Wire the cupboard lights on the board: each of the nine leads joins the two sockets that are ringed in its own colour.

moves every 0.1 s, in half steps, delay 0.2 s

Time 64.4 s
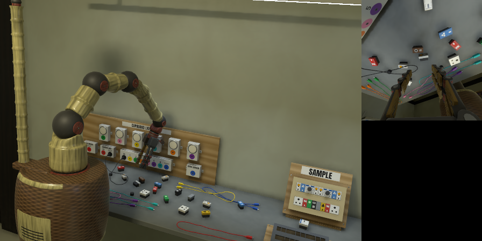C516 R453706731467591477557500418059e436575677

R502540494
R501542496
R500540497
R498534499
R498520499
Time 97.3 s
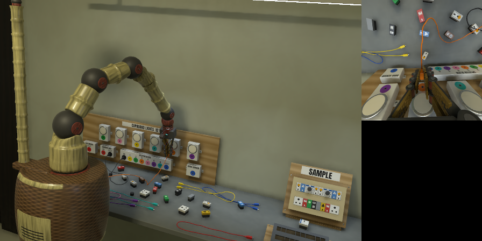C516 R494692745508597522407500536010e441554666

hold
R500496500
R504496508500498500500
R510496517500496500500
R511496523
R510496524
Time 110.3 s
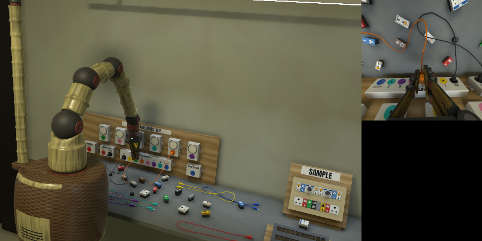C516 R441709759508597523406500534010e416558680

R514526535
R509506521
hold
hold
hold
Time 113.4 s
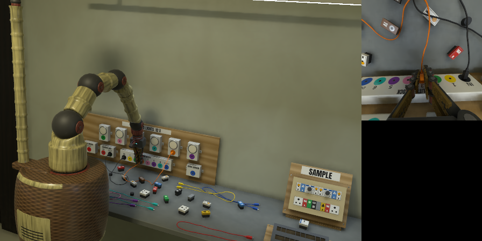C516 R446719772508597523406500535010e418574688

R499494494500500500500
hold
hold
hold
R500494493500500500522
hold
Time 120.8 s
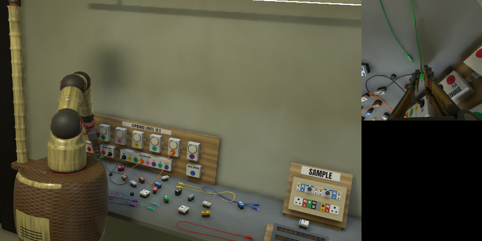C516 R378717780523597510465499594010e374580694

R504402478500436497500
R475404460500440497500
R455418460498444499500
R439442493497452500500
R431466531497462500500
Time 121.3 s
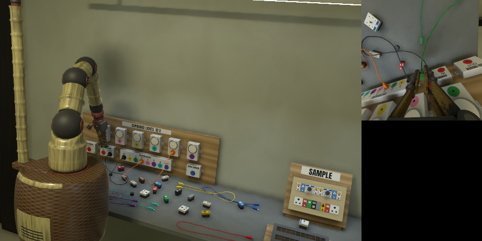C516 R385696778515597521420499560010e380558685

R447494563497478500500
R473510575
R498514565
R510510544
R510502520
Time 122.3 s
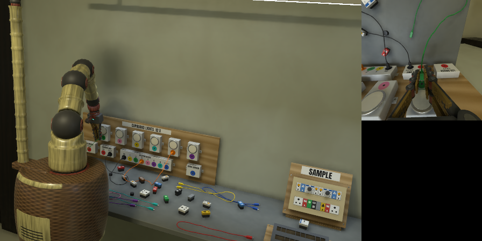C516 R373691793509597523406500535010e376564690

hold
hold
R501494496
hold
hold
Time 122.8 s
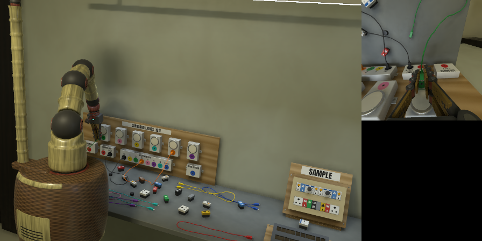C516 R373692794509597523407500535010e376565690

hold
R506498505500498500500
R510498510500496500500
R512498511
R510498507
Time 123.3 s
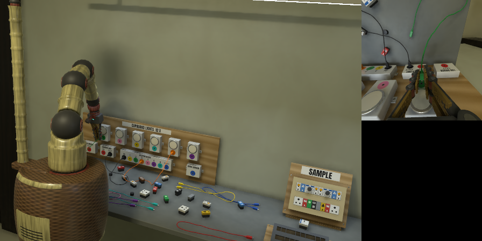C516 R373692795509597523406500535010e377565691

R507496507
R504494508
R506494512
R508494513
R508492516
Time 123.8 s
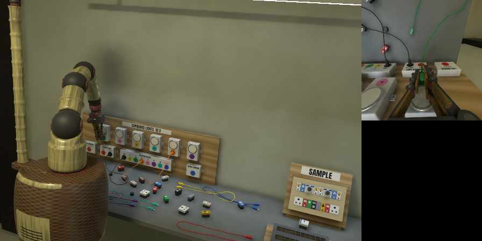C516 R375692797508597522406500534010e377568692

R509492519
R511492523
R511490525
hold
R507492517
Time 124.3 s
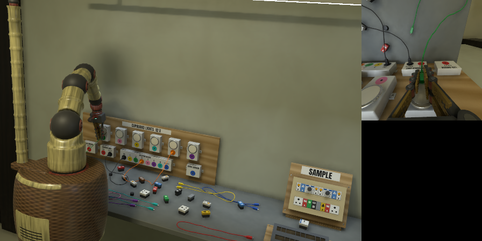C516 R375692799508598520406501534010e378571694

R506494509
R502496501
R499496494
R497496490
hold
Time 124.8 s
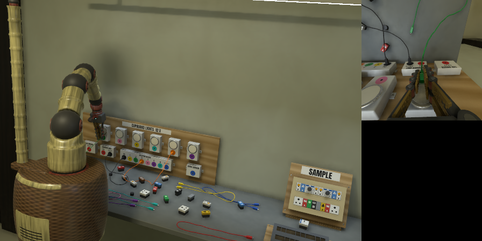C516 R375692799508597522406500534010e378570694

R500496490
hold
hold
R500494493500500500500
hold
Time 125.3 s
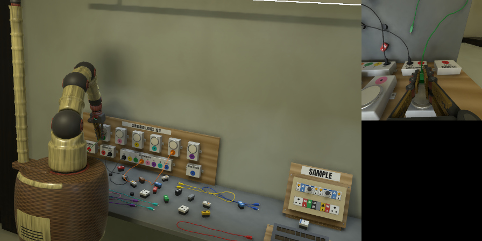C516 R375692799508597523406500534010e378568693

hold
hold
R499494494500500500522
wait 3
R501494496
hold
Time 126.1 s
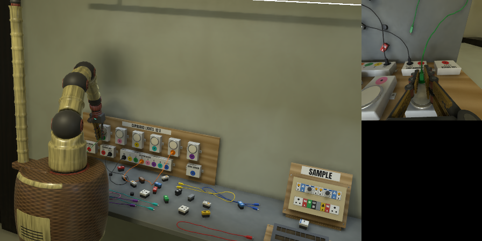C516 R375691798509597523406500534017e378568692

hold
hold
hold
hold
hold
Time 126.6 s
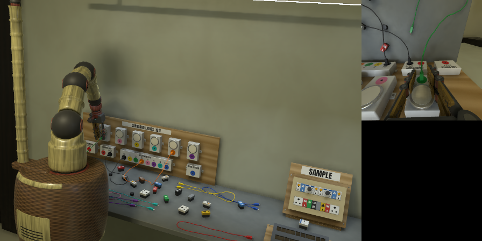C516 R375692798509597523406500534032e378568693

hold
R497466488
R494432478
R491402471
R491400464500502500500
R492428460499506502500
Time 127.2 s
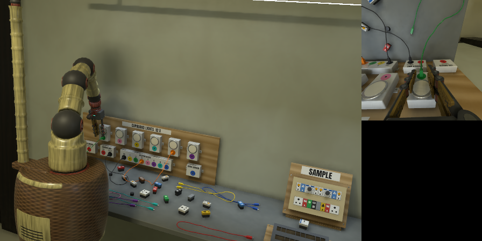C516 R374683796508597524406500534032e377562690

R495468452497508500500
R498522437497514500500
R500560428498520499500
R498592427498526499500
R497606436500528500500
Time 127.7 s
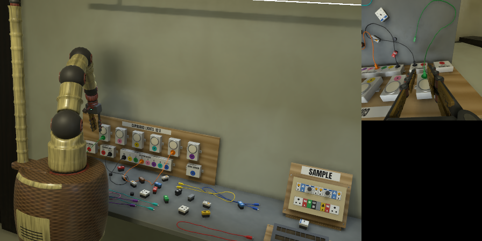C516 R372675783510597522409500541032e377549681

R497614439499528502500
R499612440499526502500
R502602450500520500500
R502592460500514500500
R502574477
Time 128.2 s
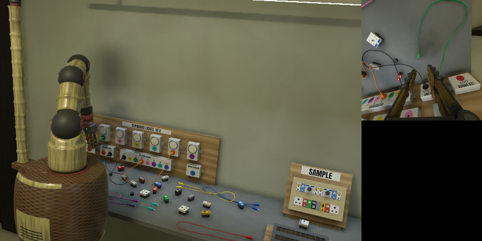C516 R372704768515597518422500562032e373558683

R502558487502502501500
R502530494
hold
R501494498
hold
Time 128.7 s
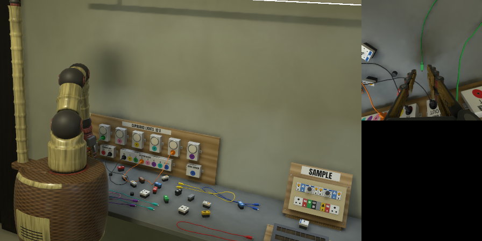C516 R372720764516597518424500566032e372570687

hold
hold
hold
R501518498500502500490
R502540501500504500500
R503558500500504500500
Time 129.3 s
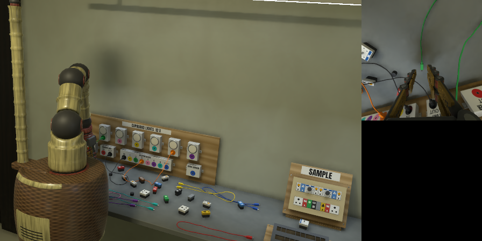C516 R372720764516597518424500565032e372570687

R502556501
R502544497501502498500
R501528496
R501512496
R501502496502500501500
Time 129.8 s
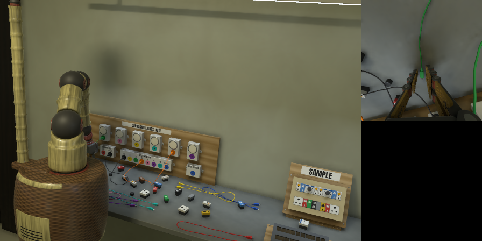C516 R372734765517597517426501568023e371581691

hold
R501502496500500500477
hold
hold
hold
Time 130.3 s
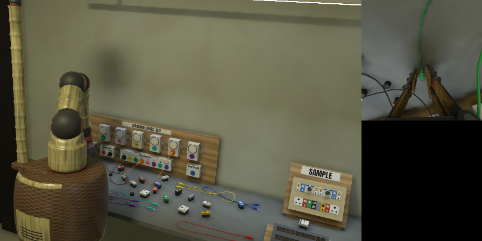C516 R372735765516597518426500568022e371583691

hold
hold
hold
hold
hold
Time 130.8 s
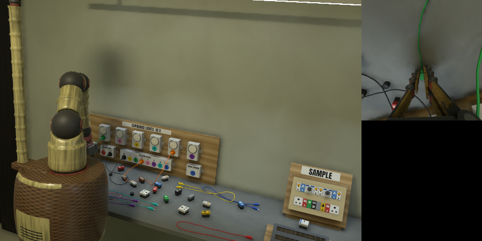C516 R372735765516597518426500568011e371583691

hold
hold
hold
R501472496
R494442501
R477418515500496500500
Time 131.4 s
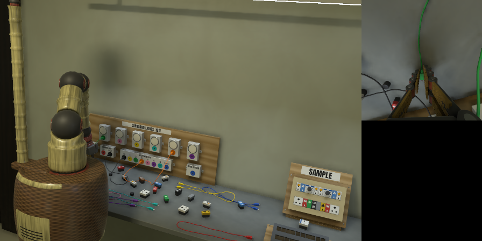C516 R372735765516597518426500568010e371583691

R463422517500492500500
R458440521500492500500
R466460517500492500500
R496460499500488500500
R530444479500484500500
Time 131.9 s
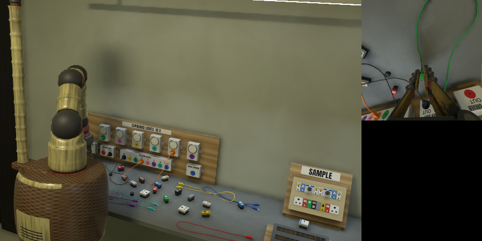C516 R365719769516597519424500565010e368572688

R564424460499480502500
R586414446499476502500
R596412446500474500500
R597414451498474499500
R598414467497478498500
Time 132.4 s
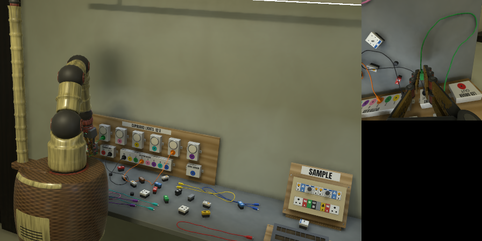C516 R374704763512597522414499552010e375556680

R598412487497482498500
R597412513498490499500
R593418535
R584440551
R575470554
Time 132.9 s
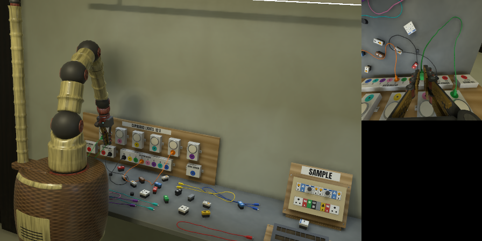C516 R400682757508597523406500535010e391538669

R566516535
R558554512
R548592485
R540610472
R535620471
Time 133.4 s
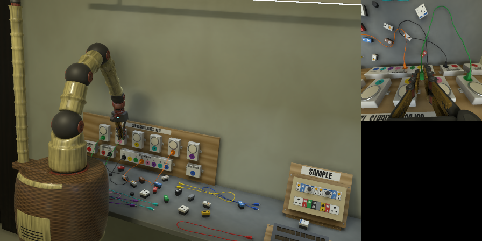C516 R418680768508597522406500535010e400543674

R536618481
R534602500
R533584516
R526556529
R518534530
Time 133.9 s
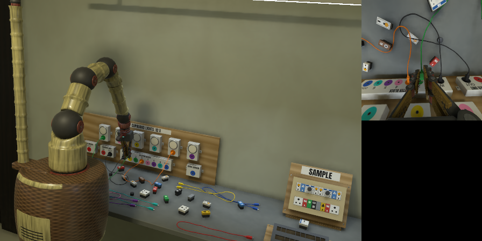C516 R428710765509597522406500535010e408561684

R509512519
R505500504
hold
hold
hold
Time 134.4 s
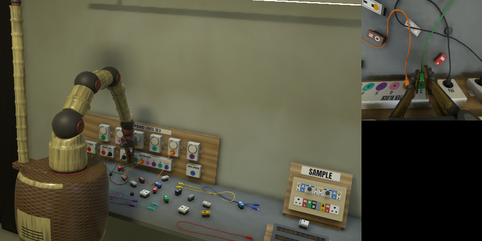C516 R433719771509597523406500535010e410571688

hold
hold
R500496497
hold
hold
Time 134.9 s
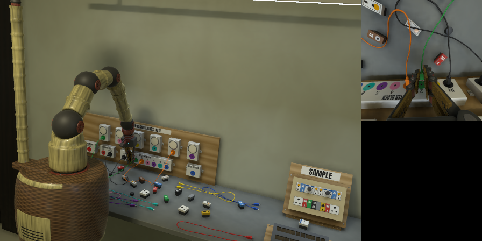C516 R433719771509597523406500535010e410571689

hold
R508498506
R514498515500498500500
R514498515
R507498510
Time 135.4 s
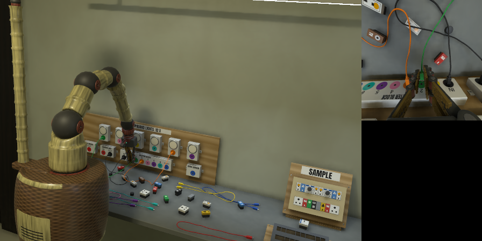C516 R433719772509597523406500535010e411572689

R504496508
R504494508
R507494510
R508494513
R510492517
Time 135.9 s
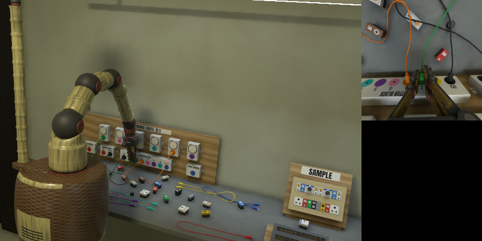C516 R435719775509597522406500535010e411574690

R510492520
R510492524
R511490525
R510490524
R507492517
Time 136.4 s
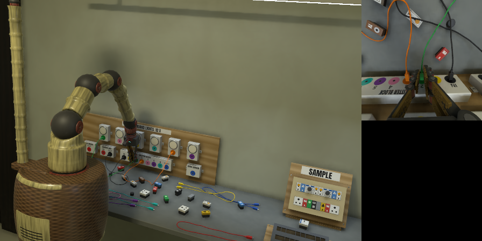C516 R436719776508598521406500535010e412576691

R505492511
R502494501
R500496497
R499496492
R497496490
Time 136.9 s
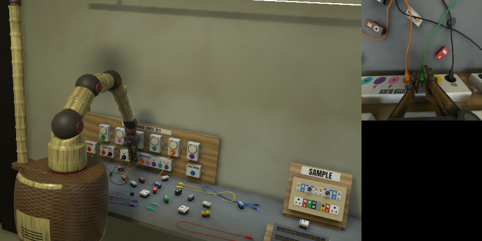C516 R436719776508597522406500534010e412576691

hold
hold
R499494494
hold
hold
hold
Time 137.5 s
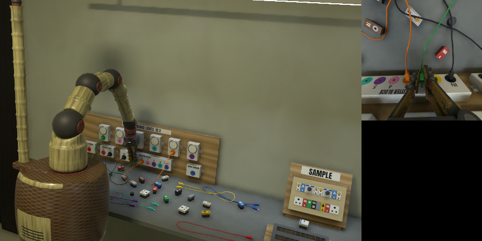C516 R436719776509597523406500535010e412574690

R499494494500500500522
hold
hold
hold
hold
hold
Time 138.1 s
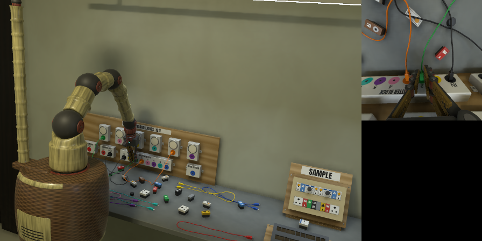C516 R435719776509597523406501535016e412574690

hold
hold
hold
hold
R498464486
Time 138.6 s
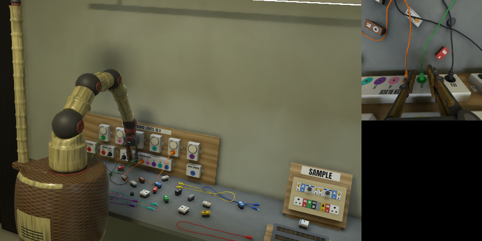C516 R435719776509597523406501535032e412575690

R494432478
R492400474502504501500
R491396464499508502500
R507406453499518502500
R526430437497528500500
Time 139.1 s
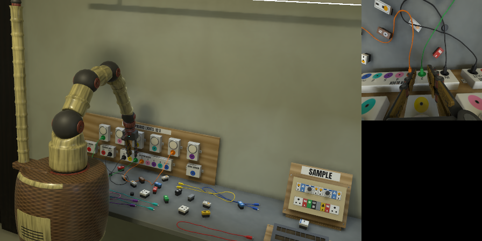C516 R434705772509597523407500536032e410564686

R552456421499542502500
R569476412499552502500
R579494404499562502500
R579502407498566499500
R581508408498570499500
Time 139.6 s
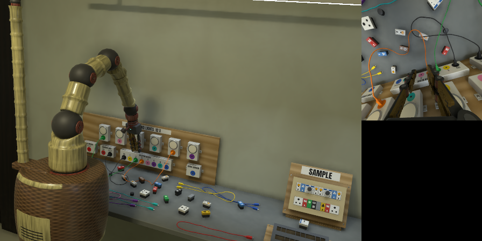C516 R445692753515597519424499565032e412548673

R583510412498572499500
R586514412498572499500
R588514413498570499500
R589514411498566499500
R590514412498562499500
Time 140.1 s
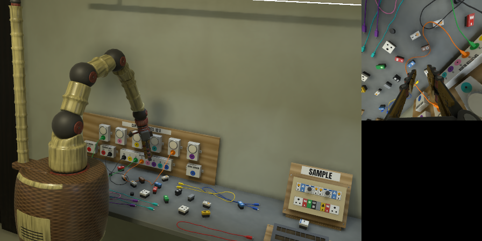C516 R467695731523597506478499598032e420547666

R589516411498554499500
R588516408498544499500
R589514407500528500500
R589514404500514500500
R587514403
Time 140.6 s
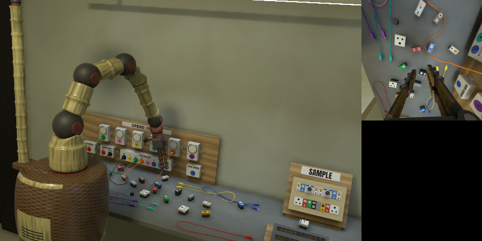C516 R490700708523597494526500597032e434550660

R587512403
R586510404500500497500
R585510403
R585508403
R585508403
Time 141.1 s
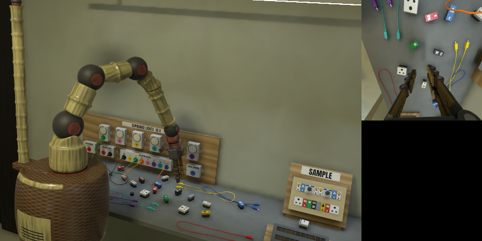C516 R514704683522597494529500596032e449552648

R586506404
R585506403
R585504403
R585502403
R583502402
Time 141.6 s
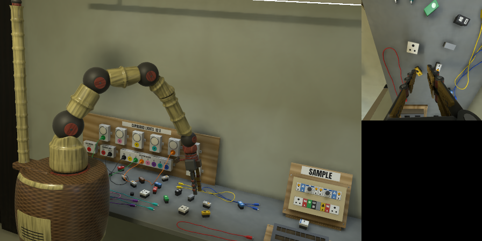C516 R537707658522597494529500596032e463556634

R584502400
R583502402
R583502402
R583504402
R583506402
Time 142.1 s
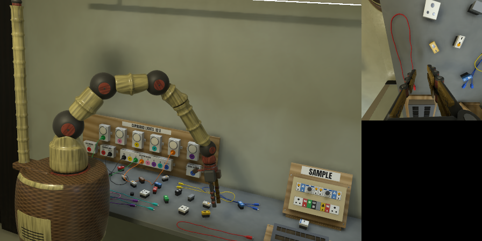C516 R560708632522597494529500596032e475562619

R582510404
R581514405
R572520414
R563524427
R542532449
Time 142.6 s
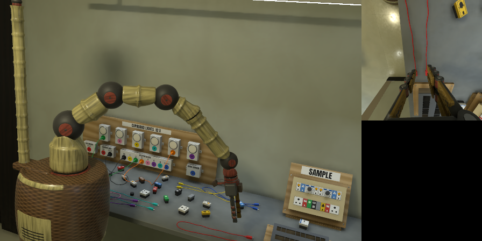C516 R583712607522597494529500596032e487574605

R525534466
R509522487
hold
R497494500
hold
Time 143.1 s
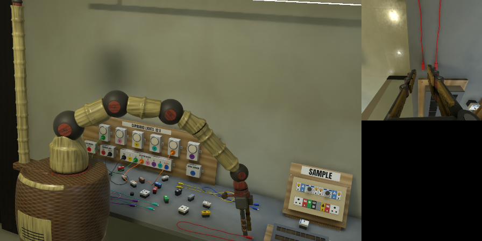C516 R591720597522597494529500596032e492588598

hold
hold
hold
hold
hold
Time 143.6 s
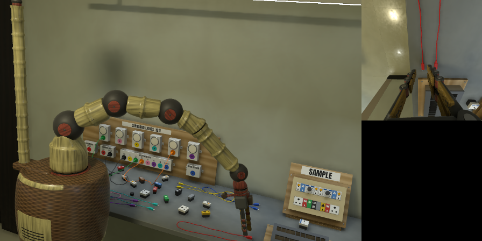C516 R591720597523597493529500596033e492588598

hold
R496494499
R493494500
hold
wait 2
R499518502500500500490
